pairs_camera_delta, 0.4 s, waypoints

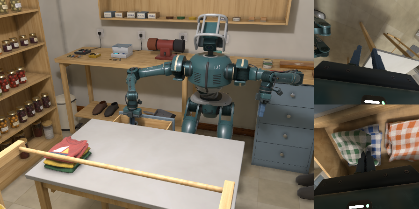R -162 133 1947, -3 90 44, 95 16 -26, 3. L 576 53 1646, -14 97 19, -13 18 -98, 29. Base. Camera 1661, -2 -91 -41

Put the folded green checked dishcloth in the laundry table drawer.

R: position x=-59 y=-115 z=-39 rotation rx=-1.1 ry=+1.7 rz=-3.3 grip=+1 | L: position x=+0 y=+0 z=+0
